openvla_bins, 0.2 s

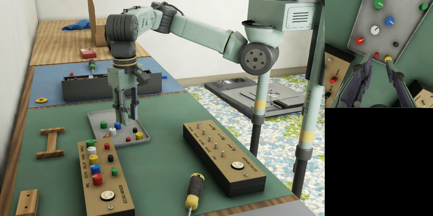R -96 22 955, 2 92 40, 71 -30 64, 30. Base. Camera 487, -1 -92 -40

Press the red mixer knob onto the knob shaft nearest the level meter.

94 135 127 128 128 128 64 128 128 128
